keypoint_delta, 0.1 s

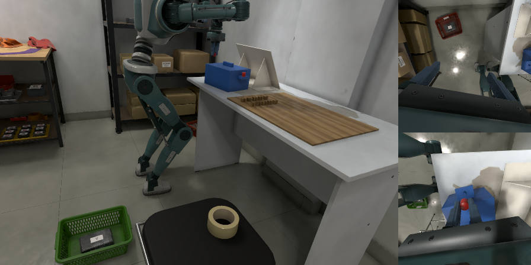R 110 193 1576, -1 100 0, 81 0 59, 19. L 42 11 1997, 1 100 0, 16 0 -99, 110. Base. Camera 1119, 3 43 90, 100 -7 0

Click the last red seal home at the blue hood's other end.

R500514500507500505493500495 B500500500
